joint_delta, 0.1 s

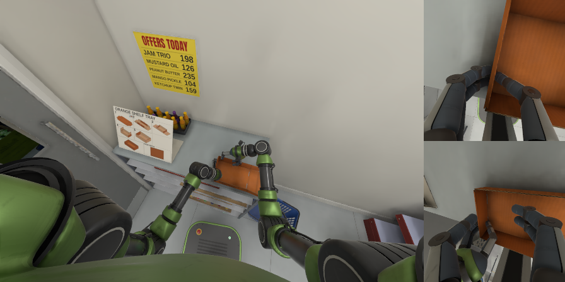R joints -6 7 94 62 -87 104, 515 -22 97, 2 40 -92, -5 -92 -40, 62, tips 0 -39 146, 12 38 147, -12 43 147. L joints -21 -12 109 31 -69 97, 440 56 22, 35 5 -94, -3 -100 -7, 2, tips 0 8 144, 12 -10 145, -12 -13 145. Torso joints 726. Base. Camera 104 12 862, 57 9 -82, 16 -99 0

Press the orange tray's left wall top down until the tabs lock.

R485507482522523496491t500505500i500495500m500495500 L501500496502501499498t500497499i500506498m500505499 B500500500
